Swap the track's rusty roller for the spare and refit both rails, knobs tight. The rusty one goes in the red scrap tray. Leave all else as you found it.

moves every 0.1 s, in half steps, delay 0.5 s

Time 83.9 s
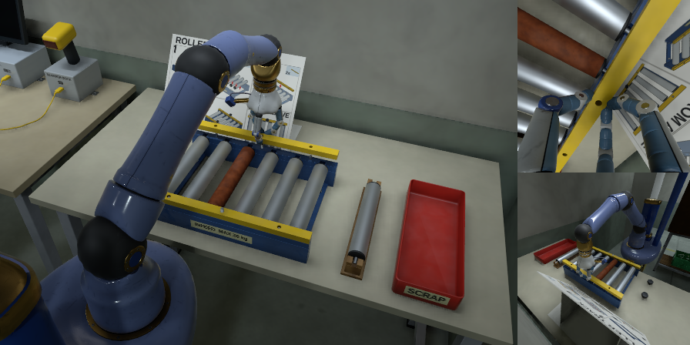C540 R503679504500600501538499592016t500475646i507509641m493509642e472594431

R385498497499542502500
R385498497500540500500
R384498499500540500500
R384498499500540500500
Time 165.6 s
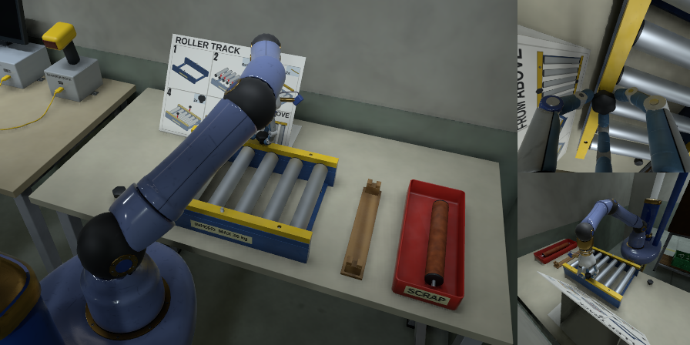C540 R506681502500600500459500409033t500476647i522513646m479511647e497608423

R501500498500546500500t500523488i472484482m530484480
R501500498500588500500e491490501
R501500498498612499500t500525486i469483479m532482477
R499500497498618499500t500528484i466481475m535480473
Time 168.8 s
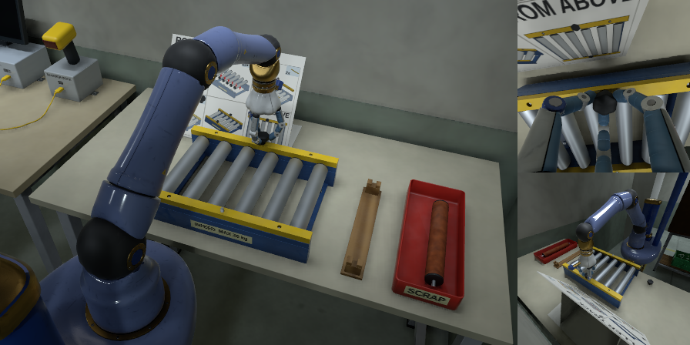C540 R505681502500600500540500408029t500479646i521512646m481511646e469596434

R500500500500388500500t500494500i505503500m493504500
R502498501502384501500m495503500
R500500500501384503500i501500500
R500500500499386502500
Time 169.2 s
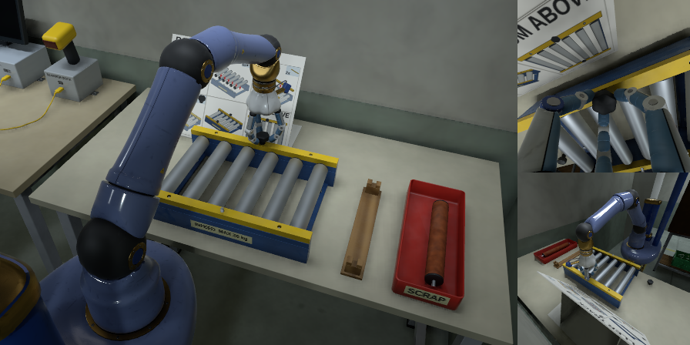C540 R505681502500600500539500408034t500475646i523513646m479512647e469595434

R500500500500384500500i499499500
R500498500500384500500
R500498500501386503500
R500500500499384502500
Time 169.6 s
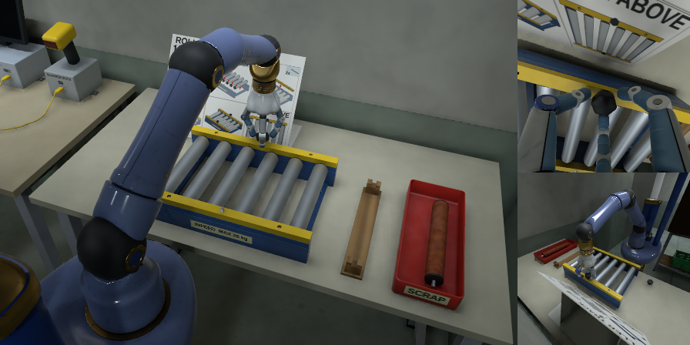C540 R506681502500600500594500465046t500470646i527516646m474515647e474596431

R500500500499384502500e527510488
R498500499499386502500
R500500500501384503500
R500500500502384501500
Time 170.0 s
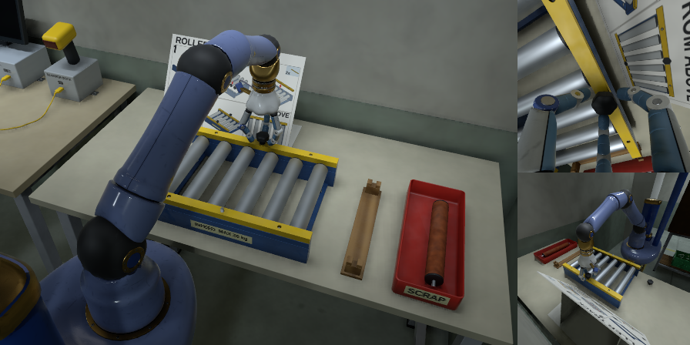C540 R505681502500600500589500546045t500469646i526515646m473515646e477596430

R500500500500384500500
R500498500500386500500
R500498500500386500500
R500500500500386500500e527516490
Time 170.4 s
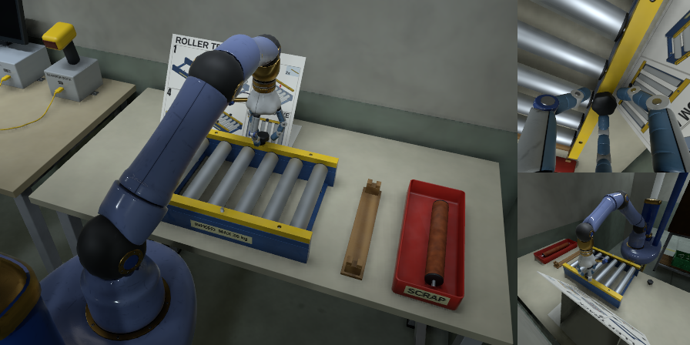C540 R505681502500600500515500599045t500469646i526515646m473515646e483598427

R500500500500384500500
R502500501499384502500
R500500500499384502500
R500500500502384501500
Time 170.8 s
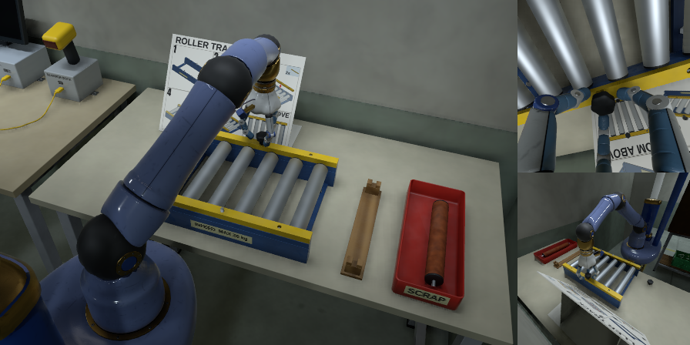C540 R506681502500600500445500584045t500469646i526515646m473515646e486600426

R500500500502386501500
R498498499502384501500t500502500i498499500m502499500
R500500500500384500500t500504500i497498500m504498500e521520494
R500500500500388500500t500504500i497498500
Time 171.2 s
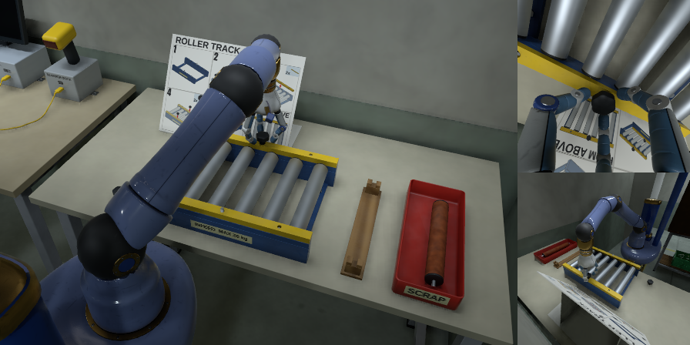C540 R505681502500600499400500505045t500469646i526515646m473515646e491604424

R500500500500412500500t500504500i497498500m504498500
R498498499500440500500t500504500i497498500m504498500
R500500500500470500500t500504500i497498500m504498500
R500500500t500499500i496498500m504497500
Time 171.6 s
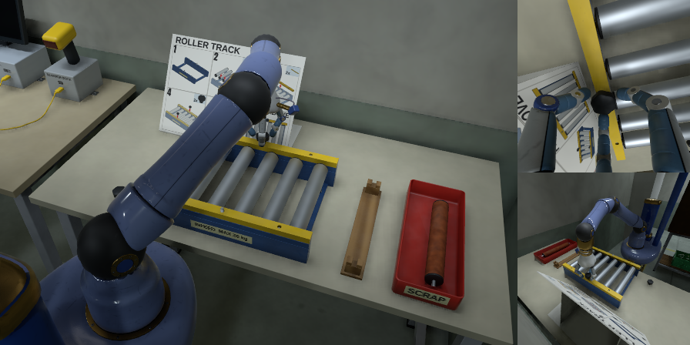C540 R506681502500600500429500429040t500472646i524514646m475514646e495606423

Rt500499500i501500500m501499500
Rt500512495i486492493m514491493
R500500500500508500500t500525488i472484482m528484481
R500500500500546500500t500532481i463479471m537479470
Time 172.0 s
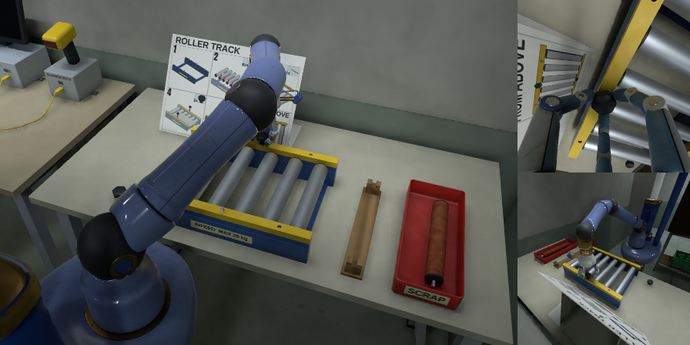C540 R506681502500600500460500409033t500475647i522513646m479512647e497609422

R500500500500588500500t500530482m536479471
R500498500500608500500i464480473m535479472
R501498498500614500500t500529483e486486504
R501498498500614500500
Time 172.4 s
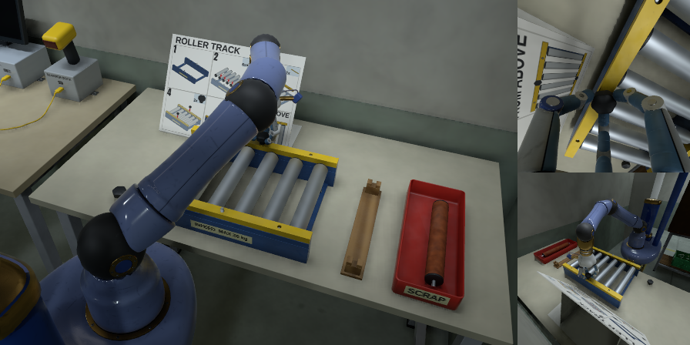C540 R505681502500600500458500409029t500477646i520511646m481511646e497608422

R499498497498616499500
R498498499498616499500
R499498497500614500500
R499500497500614500500e484488505
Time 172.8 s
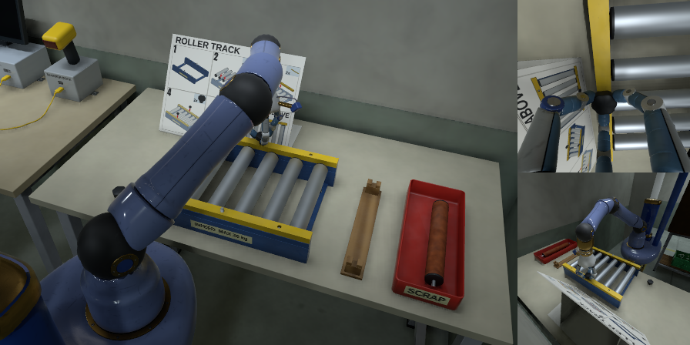C540 R506682502500600500409500458028t500478645i520511645m482511645e494605423

R499500497498614499500
R498500499498614499500
R496500499498614499500
R496500499500614500500
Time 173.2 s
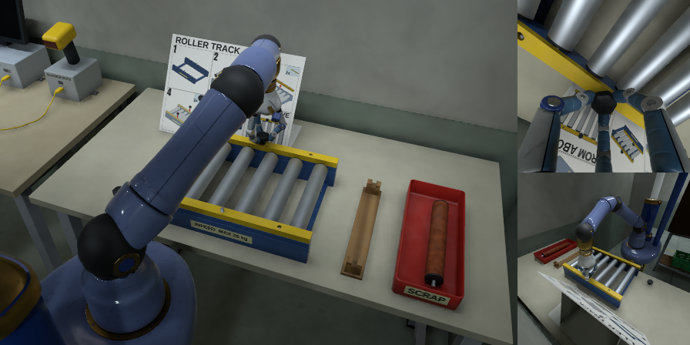C540 R506681502500600500408500539028t500478645i519511645m482510645e490602425

R496500499500616500500e483490507
R496500499498614499500m536481472
R498500499498614499500
R496500499500614500500
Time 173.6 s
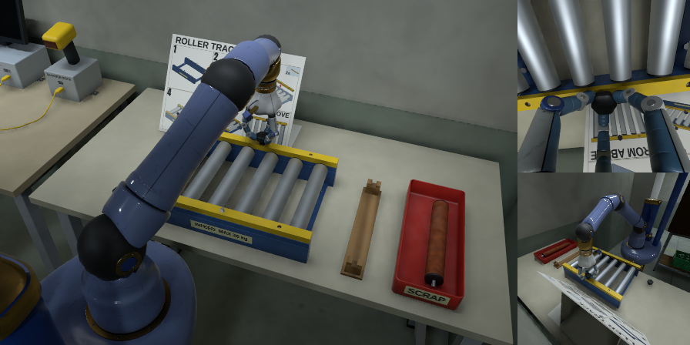C540 R506681502500600500475500597028t500478645i519512645m481510645e486600426

R496500499500614500500
R497500501498614499500
R497500501498614499500e482496511
R497500501500614500500
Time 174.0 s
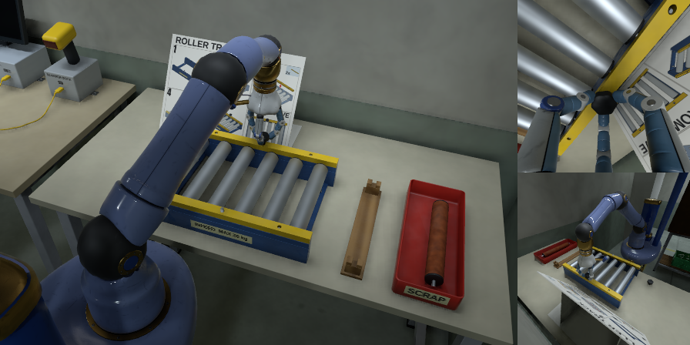C540 R506681502500600500555500584028t500478645i520511645m482511645e481598428

R497500501500614500500
R497500501498614499500
R499500502498616499500
R499500502499616497500i462483473m533477472
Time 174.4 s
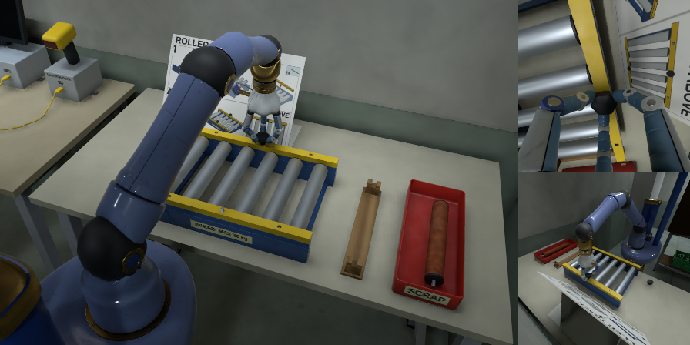C540 R506681502500600500599500516028t500478645i520511645m482511645e477596430

R499500502501610498500
R501500503501588498500i459488473m529473474e490500505
R504500501500562500500t500528484i457490473m526471474
R504500501498534499500i455492472m523468474
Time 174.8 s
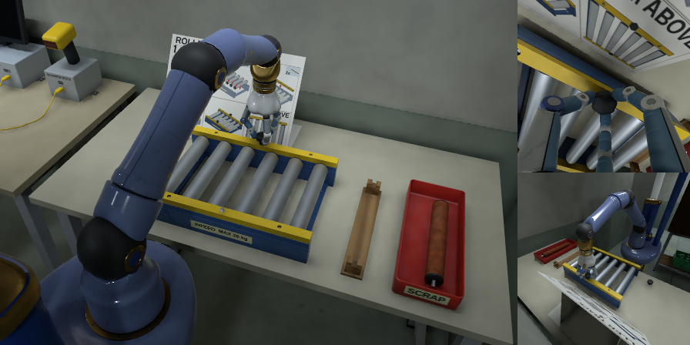C540 R505681502500600500585500447028t500478645i522508645m485514645e472596432

Ri455494472m522465474
Rt501527484i455496472m522463473
hold
Rt501521489i462495479m519469479
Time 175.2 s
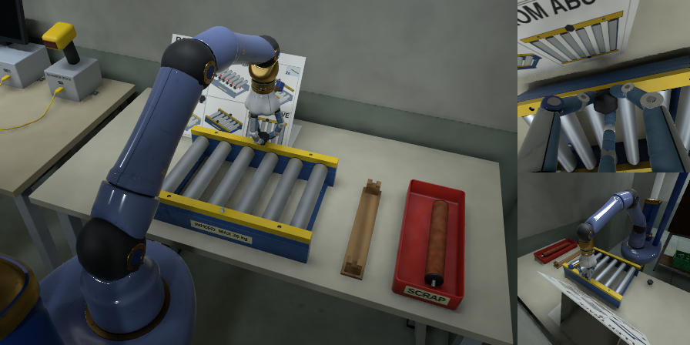C540 R505682502500600501538501407029t500479644i525503645m491519644e469595433

Rt500508497i486499496m508491496
Rt500499500i500500501m500501500
Rt500499500i501501500m499500500
Rt500499500i501501500m498500500
Rt500499500i502502500
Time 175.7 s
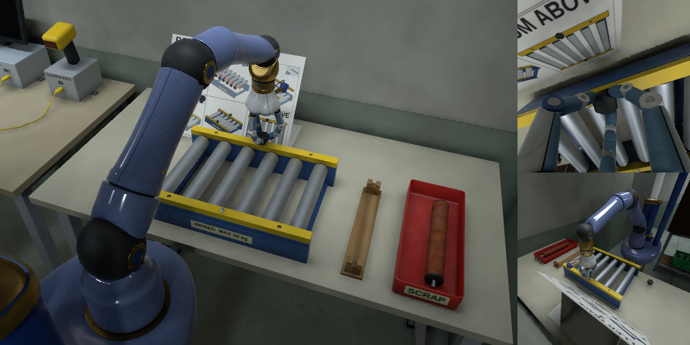C540 R505682502500600500533500406029t500479645i525503645m491520644e469595434

Rt500496500i503505500m493500500
Rt500493501i502508501m489501501
Rt500492501i500509501m487496501
R500500500t500496501i499507501m490495501
R500500500500492500500t500500501i499505501
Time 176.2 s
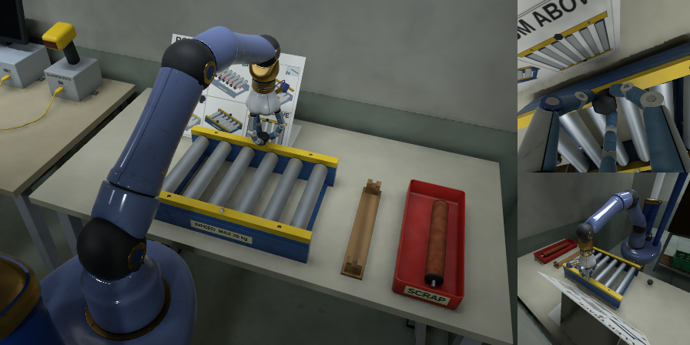C540 R505681502500600500533500405034t500476645i527503645m489521645e469596434

R500500500502454501500m498497501
R500500500501414503500t500501500
R500498500499392502500m499499501
R500498500500386500500t500503500i497499500m502498500
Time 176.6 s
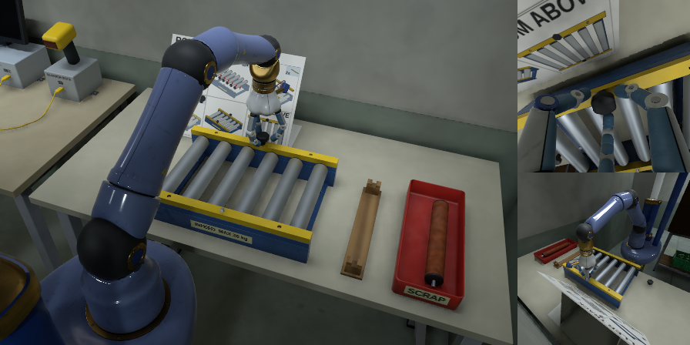C540 R505682502500600500533500406045t500468646i527513646m475517646e469596434

R500500500502386501500t500505500i495498500m505497500
R500500500501392503500
R500500500499414502500t500505500i495497500m505497500
R500500500500442500500t500505500i495497500m505497500
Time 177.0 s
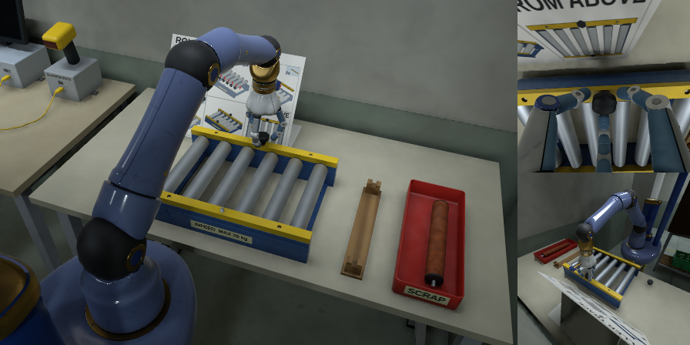C540 R505682502500600500575500434045t500470647i527515647m474515647e472596433

R500500500500470500500t500505500i495497500m505497500
R500500500500496500500t500501500i498498499m503499499
R500500500500544500500t500512494i484489491m518492491
R500500500500588500500t500524487i470481479m531484479e490498505
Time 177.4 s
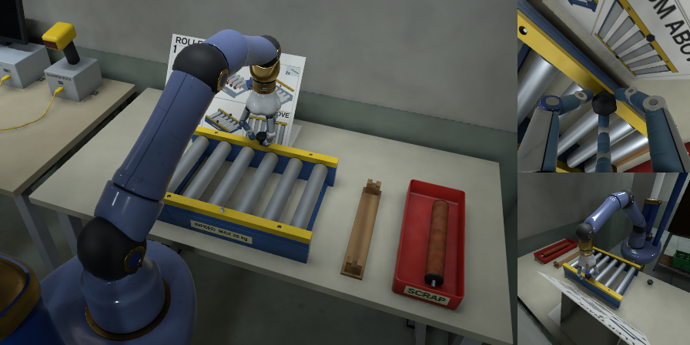C540 R506682502500600500600500502035t500475647i522513647m478513647e475596431

R500500500500612500500t500532480i461479469m538478469
R500500500500612500500t500528484i462485474m532476474
R501498503501590498500t500530482i456488470m529471473
R504498501499562497500t500529483i455493471m524466474
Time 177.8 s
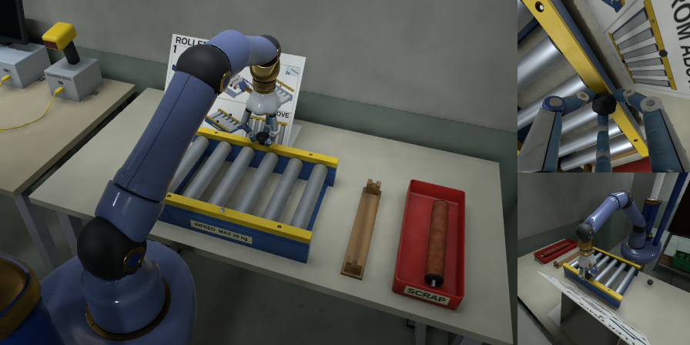C540 R506682502500600500600500495030t500478646i522510647m481513647e475596431

R504496501499534497500i454497472m522462473
Rt501528483i455501473m521460472
Rt501528483i455503474m520458472
Rt501528483i455504473m519457471
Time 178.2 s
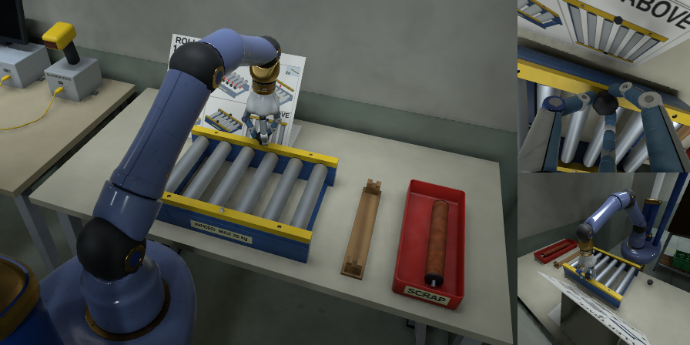C540 R505682502499600500577501437029t500480645i525499645m491521644e472596432

Rt501522488i461498477m522464475
R503498497t500508497i486500496m509488495
Rt500499500i501500500m500501500
Rt500499500i501501500m499501500
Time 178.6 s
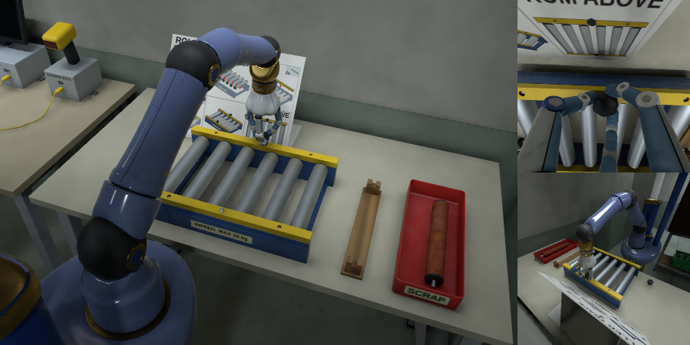C540 R505682503500600500568500426028t500480645i523498644m492522644e471596433

R503500499500502500500t500499500i501502500m498500500
Rt500499500i501503500m497500500
Rt500495500i504507501m491501501
Rt500490500i506512501m486498501
Rt500489500i503513501m487497501
R500498500t500495500i500511501m490495501
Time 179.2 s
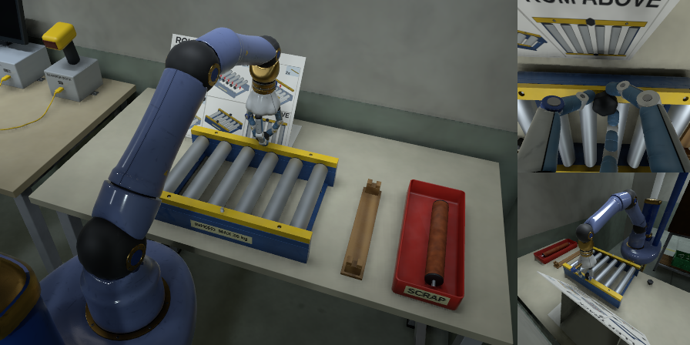C540 R505682502500600500567500426034t500477646i526498645m490523644e471596433

R500482500t500500501i498507501m494495501
R498462499
R481448494511482493500
R457444483524458485500i500501500m499499500
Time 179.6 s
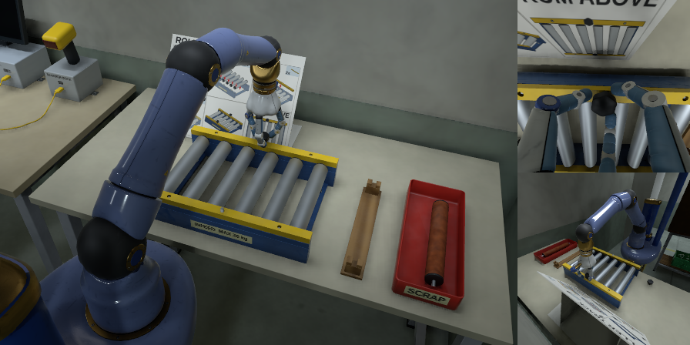C540 R506682502500600500567500425046t500468646i530508646m479521645e471596433

R430454470534436475500i500501500
R409474463537422470500
R396490458532414469500
R390498456522412467500
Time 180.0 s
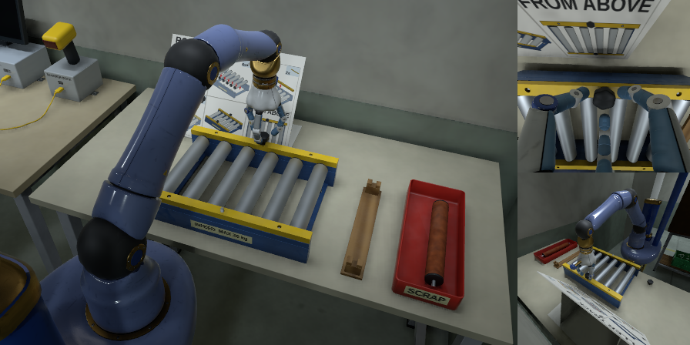C540 R503674502503600505573501432048t500468647i528515647m473517646e469592430

R390500456510412470500
R391500459499412472500
R393500460494414475500
R391502461492412474500
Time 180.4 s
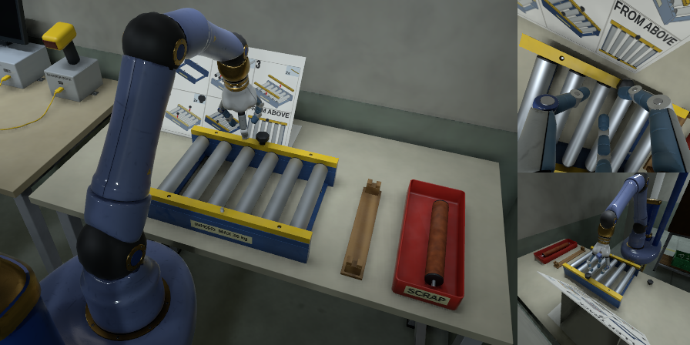C540 R487669496513594531596496474048t500468647i528516647m472516646e457573409

R391500461492412474500
R391500461492412474500
R391504461491410476500
R393508462488412479500
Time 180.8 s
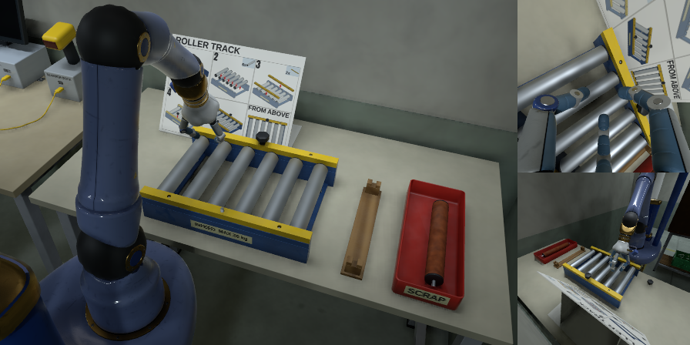C540 R462669486509590542586472542048t500468647i528516647m472516646e448567395

R394518464481412481500
R395530467473412480500
R404548472465416480500e527518581
R417566476462422483500
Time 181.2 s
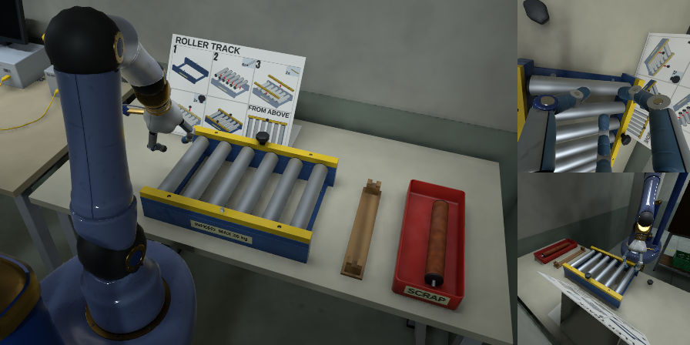C540 R442669479502591541545462581048t500468647i528516647m472516646e441565388

R442574485465436486500
R465574490472452490500
R483562494481468494500
R494544498490482499500
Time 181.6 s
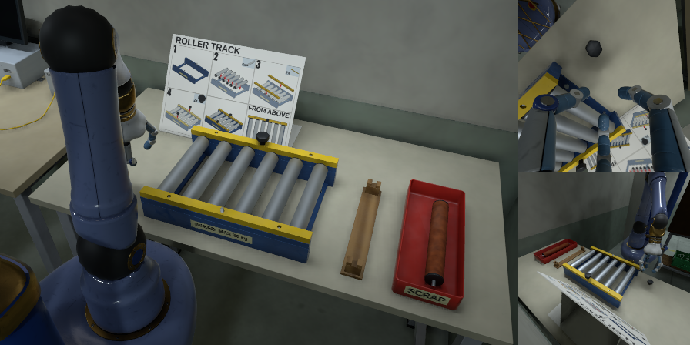C540 R420676471496597524482476595048t500468647i528516647m472516646e442566395

R498524499496492499500
hold
R500500500500500500500
hold
